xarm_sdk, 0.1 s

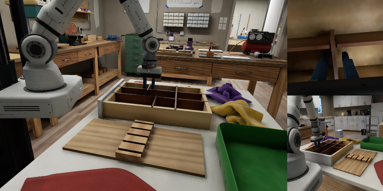R 511 87 48, 0 1 -100, -97 26 0, 26. Camera 411 -771 345, 8 93 -35, 100 -8 3
arm.set_servo_cartesian([510.8, 86.7, 48.0, -179.9, 0.4, -104.9])
arm.set_gripper_position(203)

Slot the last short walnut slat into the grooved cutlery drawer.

arm.set_servo_cartesian([511.1, 86.8, 64.3, -179.9, 0.4, -104.9])
